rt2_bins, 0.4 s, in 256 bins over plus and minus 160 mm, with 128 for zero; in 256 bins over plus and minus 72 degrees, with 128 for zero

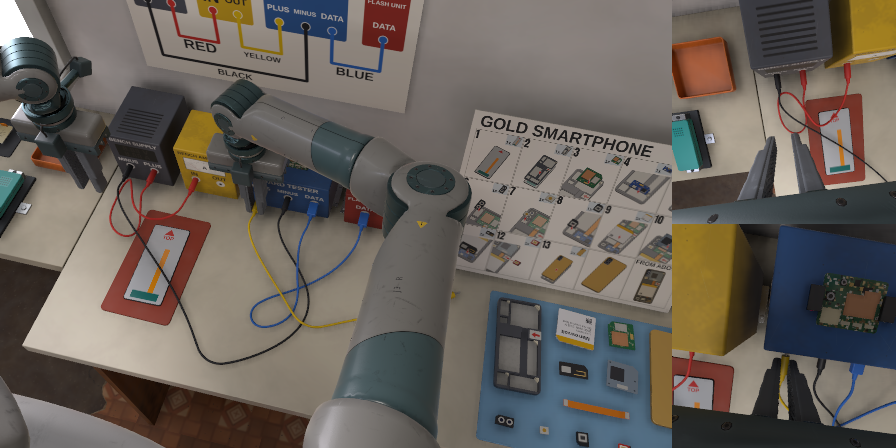R 643 33 52, 0 0 -100, 1 -100 0, 11. L 570 302 135, 0 0 -100, 0 -100 0, 23. Base. Camera 62 -233 985, 52 10 -85, 23 -97 2

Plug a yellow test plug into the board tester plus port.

0 137 128 129 128 128 128 255 128 128 128 128 128 128 210 128 128 128
